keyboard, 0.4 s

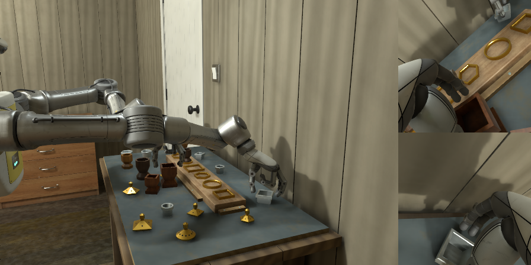R 216 418 1011, 0 100 0, 93 0 -36, 63, tips 12 10 134, 25 90 135, 6 90 135, -11 44 72. L -122 372 1173, 0 100 0, -98 0 -21, 74, tips 11 -4 134, 25 -95 136, 7 -92 136, -11 -43 71. Base. Camera 1295, 0 21 98, 100 1 0

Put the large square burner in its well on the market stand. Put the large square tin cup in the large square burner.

R> f7 x13 thumb 1 5 0 index 0 -6 0 middle 0 -6 0 L> a1 f14 w1 x10 thumb 0 -3 0 index 0 4 0 middle 0 6 0
